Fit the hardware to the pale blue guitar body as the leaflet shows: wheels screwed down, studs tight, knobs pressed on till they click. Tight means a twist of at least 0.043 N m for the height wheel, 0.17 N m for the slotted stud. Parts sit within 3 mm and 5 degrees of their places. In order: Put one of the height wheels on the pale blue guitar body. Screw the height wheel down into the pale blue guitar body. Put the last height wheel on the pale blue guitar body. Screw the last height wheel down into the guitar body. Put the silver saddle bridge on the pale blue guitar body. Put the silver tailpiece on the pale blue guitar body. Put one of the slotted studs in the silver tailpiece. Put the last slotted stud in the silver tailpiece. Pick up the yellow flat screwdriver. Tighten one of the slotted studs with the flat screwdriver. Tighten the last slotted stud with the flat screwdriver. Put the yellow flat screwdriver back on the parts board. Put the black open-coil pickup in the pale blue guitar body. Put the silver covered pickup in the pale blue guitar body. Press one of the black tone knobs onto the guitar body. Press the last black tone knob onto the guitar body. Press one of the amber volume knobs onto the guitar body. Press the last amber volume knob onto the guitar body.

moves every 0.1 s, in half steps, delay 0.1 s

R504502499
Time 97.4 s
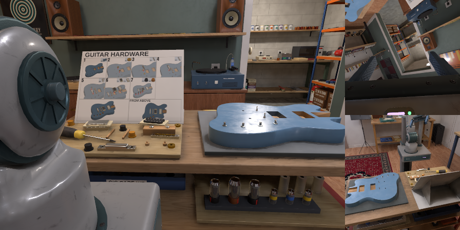C518 R487454380551533579427468561110e468427246

R505504503
R508514506497502503500
R511528509491504507500e487486528
R515548517486506510500e481480543
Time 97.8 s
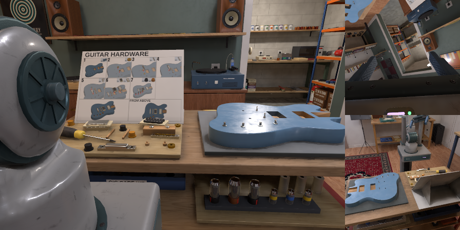C518 R488456380552535578428468562110e468427246

R519568522483510513500e479476558
R521586523478514517500e479474572
R527602522473516522500e480472584
R530618519472518526500e485472596
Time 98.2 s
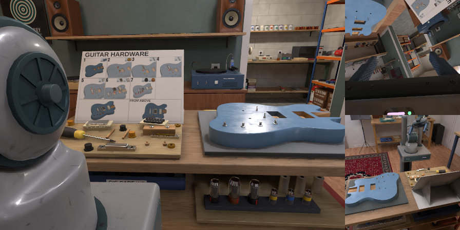C518 R491471384553550568437470572110e465422256

R533630514471522531500e494476604
R533636505468526534500e502482612
R531640500469528538500e513490613
R527642492470530540500e525496611
